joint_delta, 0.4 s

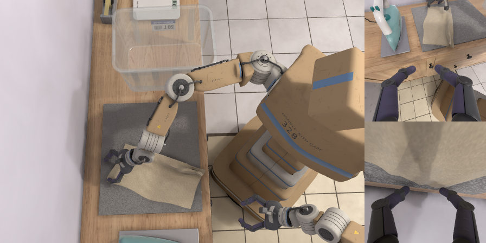R joints 99 35 -118 62 -49 -25 59, 643 -481 25, 58 -41 -70, 55 84 -3, 64, tips 0 -42 146, 0 38 146. L joints 120 24 -107 119 -38 -11 -141, 424 0 147, 38 -59 -71, -84 -54 0, 40, tips 0 28 146, 0 -28 147. Torso joints 388. Camera 623 -108 1328, -24 -22 -95, -68 73 0

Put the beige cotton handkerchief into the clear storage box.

R518450551467336486628510t500497500i500506500 L500500500500500500500501t500500500i500500500
